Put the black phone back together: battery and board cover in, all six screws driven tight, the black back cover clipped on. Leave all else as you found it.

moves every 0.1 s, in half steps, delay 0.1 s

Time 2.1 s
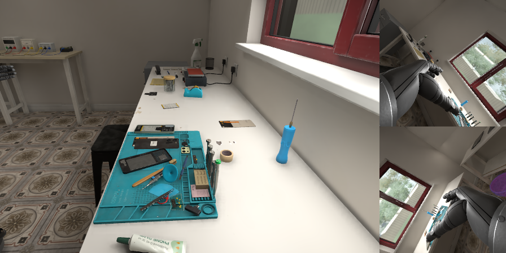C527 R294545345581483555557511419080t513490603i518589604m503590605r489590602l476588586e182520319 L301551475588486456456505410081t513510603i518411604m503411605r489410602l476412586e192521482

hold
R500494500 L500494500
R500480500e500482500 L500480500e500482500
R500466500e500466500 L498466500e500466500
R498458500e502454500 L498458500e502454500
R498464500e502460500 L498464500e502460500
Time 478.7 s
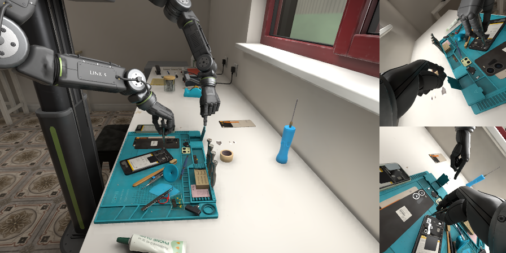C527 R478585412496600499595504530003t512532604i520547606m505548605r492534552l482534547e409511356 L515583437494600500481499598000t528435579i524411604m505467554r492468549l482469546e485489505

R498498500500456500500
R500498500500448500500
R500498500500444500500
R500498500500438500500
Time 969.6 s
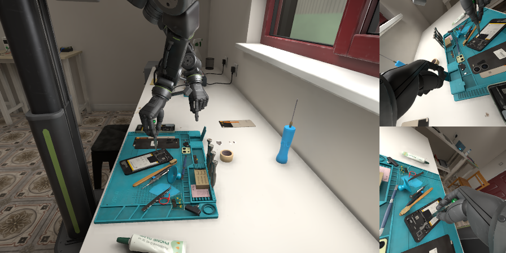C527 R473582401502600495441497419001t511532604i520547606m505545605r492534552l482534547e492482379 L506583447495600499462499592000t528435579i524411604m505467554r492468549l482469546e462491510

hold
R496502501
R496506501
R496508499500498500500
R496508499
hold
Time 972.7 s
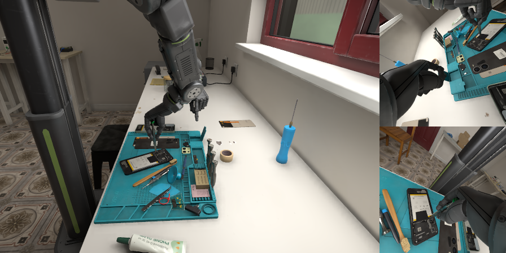C527 R473584401495600496407496537001t511533604i520547606m505545605r492534552l482534547e480482357 L505583447495600499462499592000t528435579i524411604m505467554r492468549l482469546e462491510

R500502500500584498500
R500500500500582498500
R500500500500580498500
R498500500500576500500
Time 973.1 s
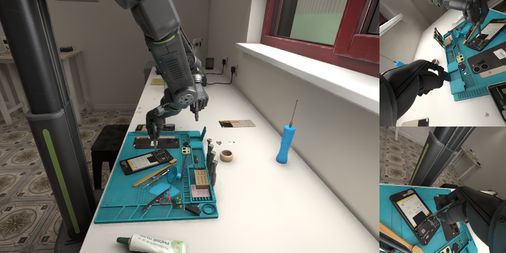C527 R473584402494600499433497574001t511533604i520547606m505545605r492534552l482534547e474481350 L505583447495600499462499592000t528435579i524411604m505467554r492468549l482469546e462491510

R498500498500574500500
R498500498500572500500
R500500500500568498500
R498500500500564498500
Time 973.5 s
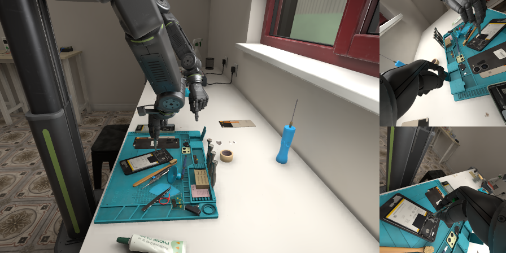C527 R473584402493600501467497594001t511533604i520547606m505545605r492534552l482534547e468479344 L505583447495600499462499592000t528435579i524411604m505467554r492468549l482469546e462491510

R498500500500560498500
R498500500500556500500
R498500500500554500500
R498500502500550500500
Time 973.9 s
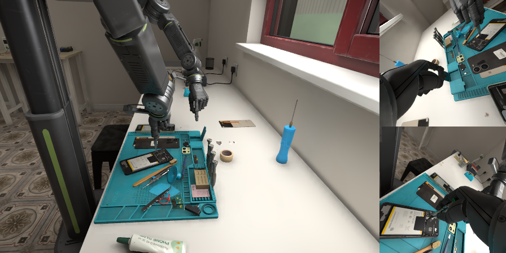C527 R473584402494600503498497600001t511533604i520547606m505545605r492534552l482534547e463479341 L505583447495600499462499592000t528435579i524411604m505467554r492468549l482469546e462491510

R496500499500548500500
R498500500500548498500
R496500499500548498500
R498500500500546498500
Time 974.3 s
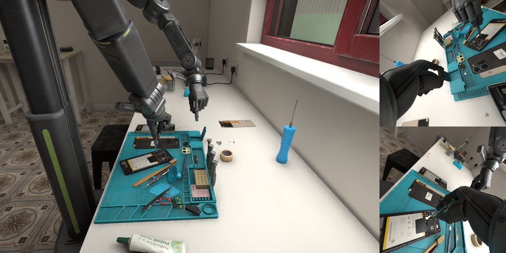C527 R473584402496600505525497597001t511533604i520547606m505545605r492534552l482534547e457480338 L505583447495600499462499592000t528435579i524411604m505467554r492468549l482469546e462491510

R496500499500546500500
R498500500500550500500
R498500500500554500500
R498500500500564500500
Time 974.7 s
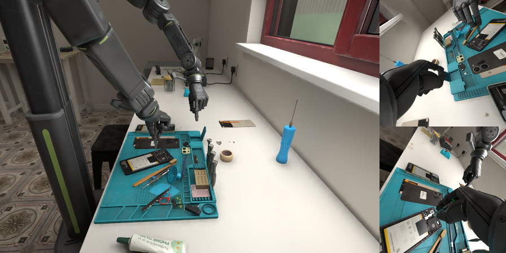C527 R473584401497600506549497587001t511533604i520547606m505545605r492534552l482534547e449482336 L505583447495600499462499592000t528435579i524411604m505467554r492468549l482469546e462491510

R496500499500572500500
R496500499498578498500
R496500499498580498500
R498500500498580498500
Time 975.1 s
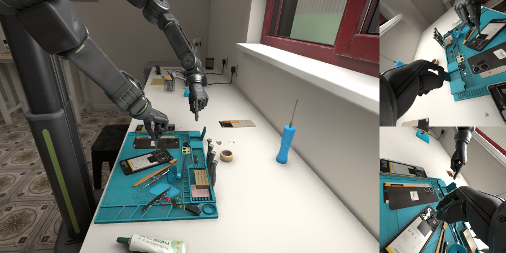C527 R473584401499600506579497561001t511533604i520547606m505545605r492534552l482534547e439486336 L505583447495600499462499592000t528435579i524411604m505467554r492468549l482469546e462491510

R496500499500578500500
R498500500500572500500
R496500499500564500500e462536520
R498500500498550498500
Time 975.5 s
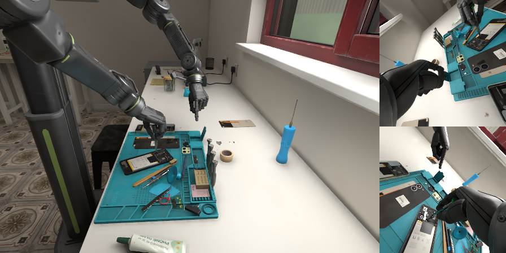C527 R473584401501600506597497524001t511533604i520547606m505545605r492534552l482534547e431492338 L505583447495600499462499592000t528435579i524411604m505467554r492468549l482469546e462491510

R496500501498538498500
R498500502
R498500502500512500500
hold
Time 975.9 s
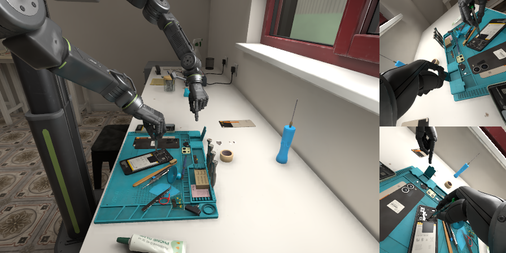C527 R473584401503600506600497508001t511533604i520547606m505545605r492534552l482534547e429495340 L505583447495600499462499592000t528435579i524411604m505467554r492468549l482469546e462491510

hold
hold
R498498502
R498494502
R498490502
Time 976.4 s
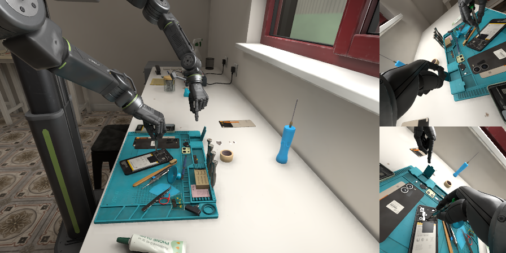C527 R473583401503600506600497508001t511533604i520547606m505545605r492534552l482534547e428495340 L505583447495600499462499592000t528435579i524411604m505467554r492468549l482469546e462491510

R498486502500498500500
R498488500500482500500
R496492499500464500500
R498496502500448500500
